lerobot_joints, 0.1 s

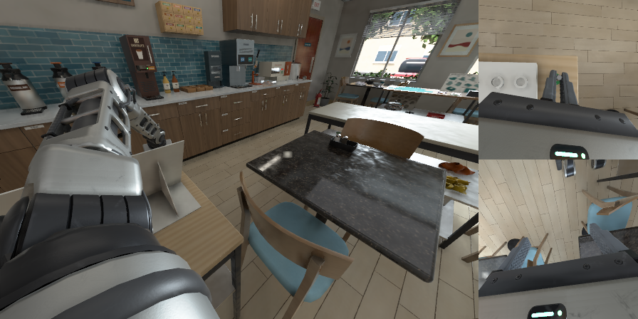R joints -6 137 42 99 -36 105 -142, 311 -256 445, 0 0 -100, 0 100 0, 110. L joints -36 113 -38 63 127 -18 -132, 265 812 64, 13 55 -83, 97 -23 0, 9. Torso joints 384. Base. Head 48 32. Camera 100 67 479, 57 63 -54, 74 -67 0
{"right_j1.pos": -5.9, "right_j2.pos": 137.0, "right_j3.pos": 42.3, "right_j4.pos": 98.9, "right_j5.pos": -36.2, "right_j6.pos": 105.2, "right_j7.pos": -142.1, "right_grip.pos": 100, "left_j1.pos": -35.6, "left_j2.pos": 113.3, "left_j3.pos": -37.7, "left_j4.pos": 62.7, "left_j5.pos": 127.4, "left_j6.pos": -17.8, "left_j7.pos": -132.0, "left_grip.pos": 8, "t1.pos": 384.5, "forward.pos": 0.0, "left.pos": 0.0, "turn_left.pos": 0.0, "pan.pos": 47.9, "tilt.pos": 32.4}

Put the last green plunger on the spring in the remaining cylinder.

{"right_j1.pos": -6.0, "right_j2.pos": 136.9, "right_j3.pos": 42.2, "right_j4.pos": 99.2, "right_j5.pos": -36.4, "right_j6.pos": 105.0, "right_j7.pos": -142.1, "right_grip.pos": 100, "left_j1.pos": -38.7, "left_j2.pos": 123.5, "left_j3.pos": -43.5, "left_j4.pos": 70.0, "left_j5.pos": 133.6, "left_j6.pos": -17.5, "left_j7.pos": -120.2, "left_grip.pos": 0, "t1.pos": 386.2, "forward.pos": -0.2, "left.pos": 0.0, "turn_left.pos": 0.0, "pan.pos": 47.7, "tilt.pos": 32.4}
